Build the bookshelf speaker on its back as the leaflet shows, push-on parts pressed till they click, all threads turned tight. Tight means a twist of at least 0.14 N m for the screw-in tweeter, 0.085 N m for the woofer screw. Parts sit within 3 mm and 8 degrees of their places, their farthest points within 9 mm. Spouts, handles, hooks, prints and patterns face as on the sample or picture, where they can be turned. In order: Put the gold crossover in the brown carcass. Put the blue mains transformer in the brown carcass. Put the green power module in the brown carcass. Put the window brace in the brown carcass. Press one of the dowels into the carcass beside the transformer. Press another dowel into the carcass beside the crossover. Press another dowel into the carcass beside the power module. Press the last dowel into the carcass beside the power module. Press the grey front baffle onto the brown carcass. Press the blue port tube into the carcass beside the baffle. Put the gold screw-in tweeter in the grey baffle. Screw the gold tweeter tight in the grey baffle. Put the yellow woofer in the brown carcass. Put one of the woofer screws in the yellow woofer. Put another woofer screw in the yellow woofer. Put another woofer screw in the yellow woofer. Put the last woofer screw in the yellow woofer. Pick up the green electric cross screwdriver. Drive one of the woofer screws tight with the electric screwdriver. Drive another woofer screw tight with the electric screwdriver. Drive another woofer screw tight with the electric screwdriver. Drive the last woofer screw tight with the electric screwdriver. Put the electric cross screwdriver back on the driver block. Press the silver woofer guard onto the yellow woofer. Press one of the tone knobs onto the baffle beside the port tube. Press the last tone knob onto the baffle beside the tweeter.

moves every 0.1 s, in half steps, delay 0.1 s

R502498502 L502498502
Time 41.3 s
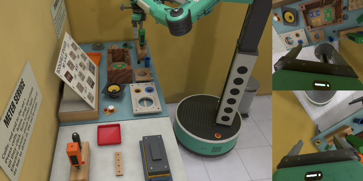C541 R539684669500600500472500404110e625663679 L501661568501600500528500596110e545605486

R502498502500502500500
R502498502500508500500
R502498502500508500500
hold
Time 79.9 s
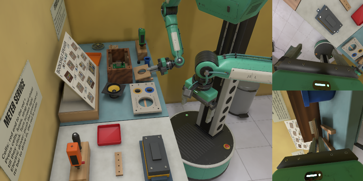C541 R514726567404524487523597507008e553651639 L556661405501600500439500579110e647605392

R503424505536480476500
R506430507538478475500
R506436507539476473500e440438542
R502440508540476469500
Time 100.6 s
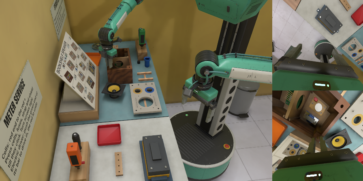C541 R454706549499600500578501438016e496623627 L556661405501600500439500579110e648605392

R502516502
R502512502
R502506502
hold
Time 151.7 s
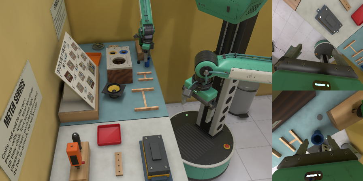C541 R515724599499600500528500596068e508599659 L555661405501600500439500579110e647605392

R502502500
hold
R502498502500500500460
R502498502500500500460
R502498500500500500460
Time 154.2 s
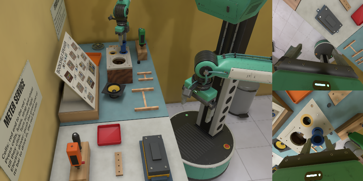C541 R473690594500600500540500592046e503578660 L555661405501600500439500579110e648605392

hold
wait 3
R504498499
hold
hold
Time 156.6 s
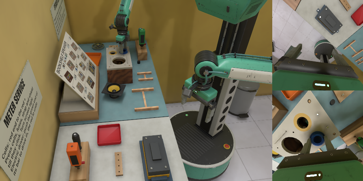C541 R474706594500600500539501592046e503589658 L555661405501600500439500579110e648605392

R505524505
R505526505500500500500
hold
hold
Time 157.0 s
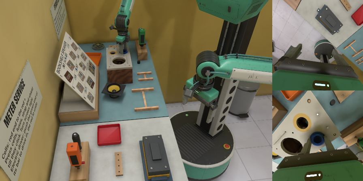C541 R474707594498600500540501592046e503591657 L556661405501600500439500579110e647605393

hold
R505510503
R502498502500500500500
R504494501
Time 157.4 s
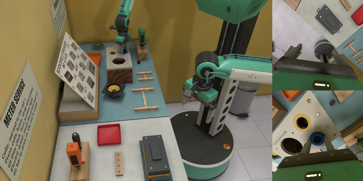C541 R474707594499600500540500592046e503591657 L556662405501600500439500579110e647606393

hold
hold
hold
R504496499
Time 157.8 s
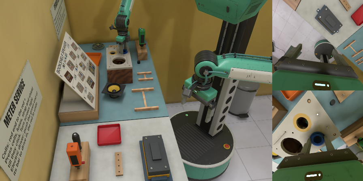C541 R474707594499600500540501592046e503590657 L555661405501600500439500579110e648605392

hold
hold
hold
R504498499
hold
hold
hold
R502498500
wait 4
R502498500500500500514
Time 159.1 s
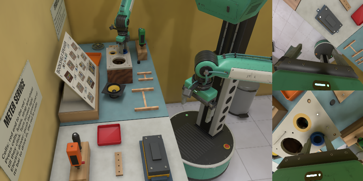C541 R474707594499600500540500592046e503590657 L555661405501600500439500579110e648605392

hold
hold
hold
R504490501
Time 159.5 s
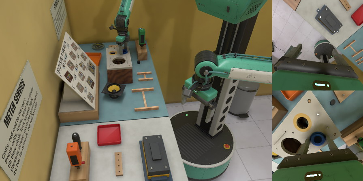C541 R473707593499600500540500592060e503590657 L555661405501600500439500579110e648605392

R502476502
R502458502
R502442502
R502440500
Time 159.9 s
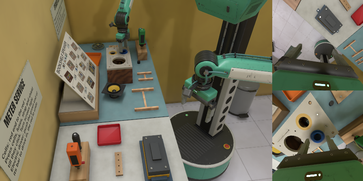C541 R474700594499600500540500592060e503586658 L555661405501600500439500579110e648605392

R502452500500500498500
R502470500
hold
R502496502
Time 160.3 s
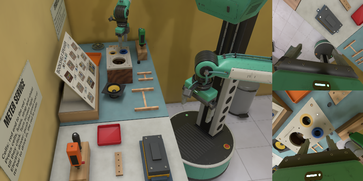C541 R474691593500600500540500592060e503579660 L555661405501600500439500579110e648605392

hold
hold
B503501500
B513504500
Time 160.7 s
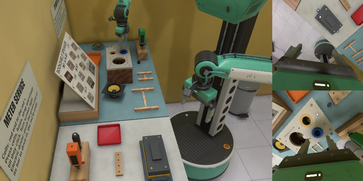C541 R474691594500600500540500592060e503578660 L555661405501600500439500579110e648605392

B525507501
B532509502
B530509502
B520506501
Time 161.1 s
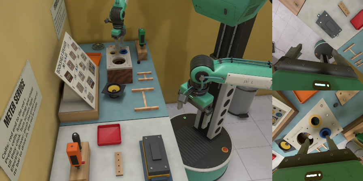C541 R467692584500600500539500592060e497579652 L549661396501600500439500579110e642605385

hold
hold
R511496514
hold
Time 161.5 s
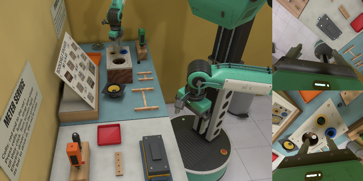C541 R465691581499600500539500592060e494577648 L548661393501600500439500579110e640605380

hold
hold
hold
hold
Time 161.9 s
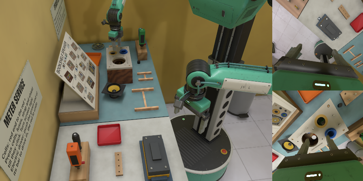C541 R464692580500600500539500592060e494579648 L547662392501600501439500579110e639606381

hold
hold
B499503496
B498512483
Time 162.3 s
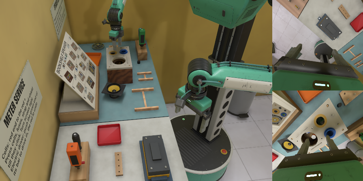C541 R465691581500600500539500592060e494578648 L548661393501600500439500579110e640605381

B496524465
B495532452
B494533451
B494528460
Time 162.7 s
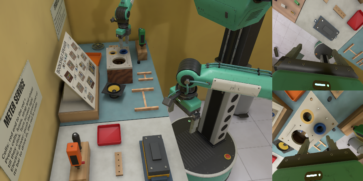C541 R479691590500600500550500587060e512579652 L539661393501600500448500585110e632605372

B496516476
hold
hold
hold
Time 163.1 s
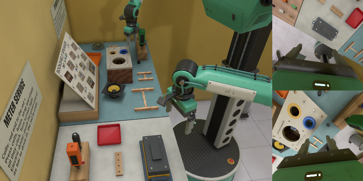C541 R488691593499600500555500584060e528579654 L537661393501600500453500588110e624605366

hold
hold
hold
hold
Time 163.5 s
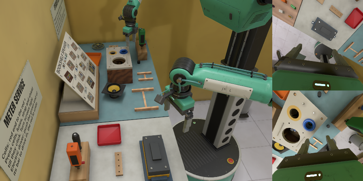C541 R487691594500600500555500584060e528578655 L536661394501600500453500588110e624605366

hold
hold
L500498502
R504490501500506500512
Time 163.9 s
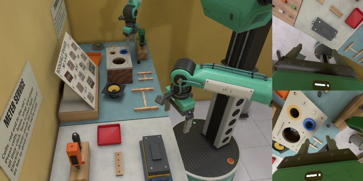C541 R487692594500600500555500584060e528579654 L536661394501600500453500588110e625605366

R504478501500520500500
R507462511500538500500
R508448525500556500500
R511448543500570500500
